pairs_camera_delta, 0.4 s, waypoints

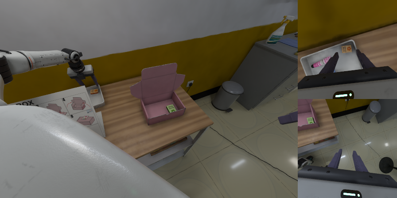R 452 66 353, 13 38 91, 99 1 -14, 44. L -404 -96 791, -6 46 89, 97 -20 17, 74. Base. Head 32 49. Camera 1363, 0 -66 -75

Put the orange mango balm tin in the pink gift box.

R: position x=+0 y=+0 z=+0 | L: position x=-17 y=+21 z=+29 rotation rx=+0.3 ry=+0.4 rz=+0.7 | head pan=-0.1 tilt=+0.0
